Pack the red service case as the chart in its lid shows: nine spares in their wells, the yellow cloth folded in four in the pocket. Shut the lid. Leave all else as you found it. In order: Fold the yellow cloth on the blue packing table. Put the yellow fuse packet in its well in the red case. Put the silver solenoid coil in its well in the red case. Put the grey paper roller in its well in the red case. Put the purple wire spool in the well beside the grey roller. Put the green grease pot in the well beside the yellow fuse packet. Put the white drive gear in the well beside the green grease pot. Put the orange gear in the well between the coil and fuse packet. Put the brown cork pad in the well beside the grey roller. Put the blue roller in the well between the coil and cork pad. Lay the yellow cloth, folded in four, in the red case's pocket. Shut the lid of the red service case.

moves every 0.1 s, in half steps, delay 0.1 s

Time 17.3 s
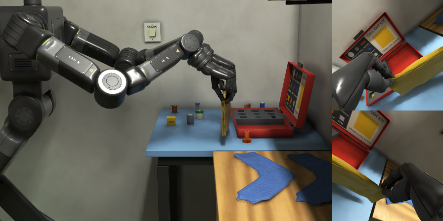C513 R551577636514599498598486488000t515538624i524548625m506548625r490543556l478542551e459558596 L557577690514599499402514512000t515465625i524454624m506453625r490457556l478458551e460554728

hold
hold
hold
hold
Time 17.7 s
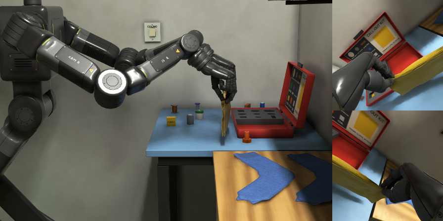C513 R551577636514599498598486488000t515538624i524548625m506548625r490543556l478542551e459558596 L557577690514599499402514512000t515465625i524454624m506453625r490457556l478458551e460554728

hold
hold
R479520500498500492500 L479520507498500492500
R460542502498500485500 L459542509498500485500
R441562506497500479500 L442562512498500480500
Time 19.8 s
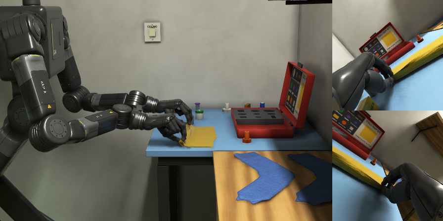C513 R512612640564576492576435490008t516536624i525558625m506559625r490541562l479539557e415589583 L519612695564577492424564509009t515465624i524441626m506441625r490459562l478460557e402594742

Rt499495501i499505500m500504501r500500502l500500502 Lt500504501i500496500m500496501r500500502
Ri499500500m500499500r500500502l500500501 Lt500501500i499501499m500500501r500500502
R497498502m500499500r500500502l500500501 L496498500i499502500m500501500r500500502
R481492504499500503500i500499500m500499500r500500502 L483494503l501500500
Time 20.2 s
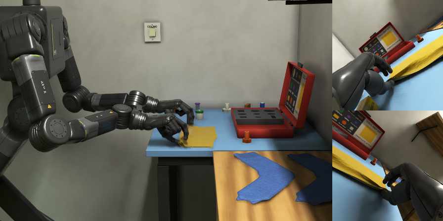C513 R512612640564576492576435490015t515532624i523563625m506563625r490541564l479539559e415589583 L519612695564577492424564509017t515469624i524437625m507437626r490459564l478461559e402594742

R466482505501500506500 L468484504r500501501
R470458503503500517500 L464458506499500507500r500501501
R487436501503500530500e529488495 L471434505502500515500
R500426500506500538500e554482502 L483426503502500520500
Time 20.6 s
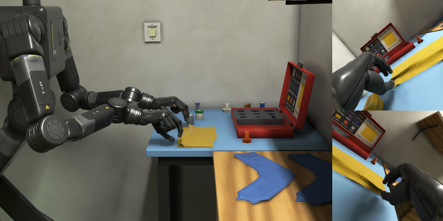C513 R507605641556583493582444489016t515531624i524562625m506562625r490541566l479539560e415588582 L513605696561579493421561509016t515469624i523438625m507437625r490460566l479461559e401593747

R505434502505500536500t500501500e558480509 L490436499502500520500
R503458501503500526500 L495460498502500515500
L497480499
hold
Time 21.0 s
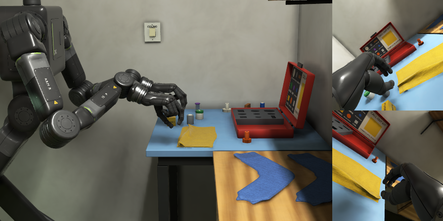C513 R507597641540591495591459489016t515532624i524562625m506562625r490541566l479539560e423586583 L511597696552585494416553510016t515469624i523438625m507437625r490460566l479461559e407590751

R500498500
hold
hold
hold
R500500500
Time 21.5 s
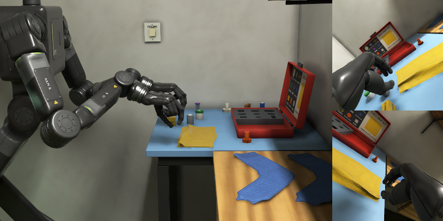C513 R507597641540591495591459489015t515532624i524562625m506562625r490541566l479539560e423586583 L511597696552585494416553510016t515469624i523438625m507437625r490460566l479461559e408590751

L500498500
R500500500
hold
L500498500
hold
R487496493499492503500t500494500i500505500m500505500 L491488512500496496500
R463494484496480509500t500490500i500510500m500510500 L476470534501486490500
R442490471493468513500t500491500 L456452557502476483500
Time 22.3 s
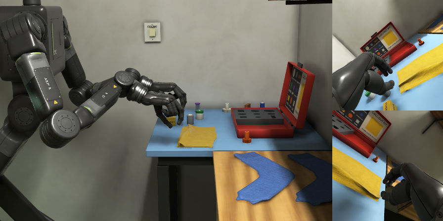C513 R505597640539592496592461494026t515527625i524567625m506567625r490541566l479539560e421585579 L510595699555583495417555507016t515469624i523438625m507437625r490460566l479461559e405590752

R431488468494462515500 L444440571500470479500e431510509
R428488467494460515500 L432442580502468478500
R429488469494460517500 L424452582502468478500
R430490470494460517500 L416486571502476483500
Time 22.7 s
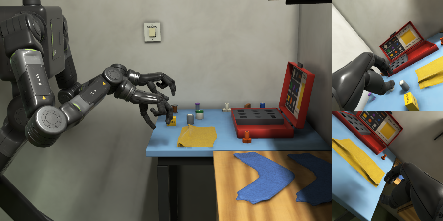C513 R491595634530595501594470519035t515522624i524572625m506572625r490541566l479539560e416577562 L498584713565575508425566492016t515469624i523438625m507437625r490460566l479461559e390592753

R432488469494460517500e478422412 L411526550
R432490469494460517500 L409562533501498497500
R434488468494462517500 L412580520501504502500e377462521
R436490472494464517500 L414588514500506504500e386456514
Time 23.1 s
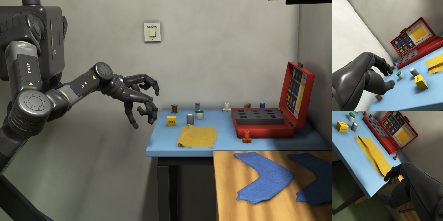C513 R476593627518598503587483546036t515522624i524572625m506572625r490541566l479539560e411562547 L479594721568573510428569490016t515469624i523438625m507437625r490460566l479461559e366587757

R441490473494466515500 L417592512498508505500e397454508
R457492481497474511500 L421594515498508508500e410456500
R478496489499486507500 L426600516498506513500e428462499
L435600519499504519500
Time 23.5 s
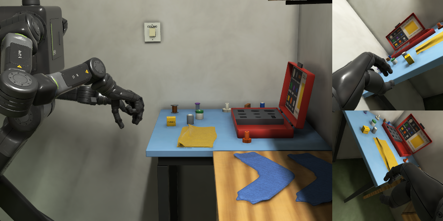C513 R468592624511599503580489559036t515522624i524572625m506572625r490541566l479539560e407549538 L465610723565576507425565492016t515469624i523438625m507437625r490460566l479461559e348579758

L442602519498504522500
R504500503498500501500 L445604520498504524500
L444604518497502523500e479482500
L437602515497500520500e480486493
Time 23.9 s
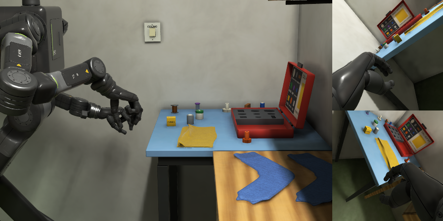C513 R468592624511599503580490559036t515522624i524572625m506572625r490541566l479539560e408549538 L452632727552585504415552493016t515469624i523438625m507437625r490460566l479461559e343575758

R502500499500500500500 L431600512498498517500
R502500499 L427598509499496514500
L426594507499496514500
L425594506498494513500
